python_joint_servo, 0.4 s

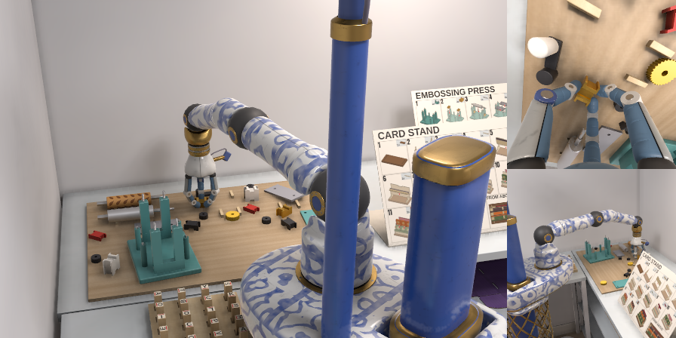R joints 14 80 -10 31 11 70 -161, 684 -189 30, -1 0 -100, -78 63 0, 22, tips 0 -26 150, 12 9 147, -12 9 147. Torso joints 579. Base. Camera -634 921 935, 64 -64 -43, -71 -70 -1
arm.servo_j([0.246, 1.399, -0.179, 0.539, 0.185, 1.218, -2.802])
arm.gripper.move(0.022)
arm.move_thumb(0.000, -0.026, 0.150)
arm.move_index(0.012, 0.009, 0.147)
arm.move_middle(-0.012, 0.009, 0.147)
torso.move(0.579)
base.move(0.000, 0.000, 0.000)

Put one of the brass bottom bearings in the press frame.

arm.servo_j([0.235, 1.329, -0.177, 0.625, 0.181, 1.202, -2.805])
arm.gripper.move(0.006)
arm.move_thumb(0.000, -0.019, 0.148)
arm.move_index(0.010, 0.000, 0.145)
arm.move_middle(-0.010, 0.000, 0.145)
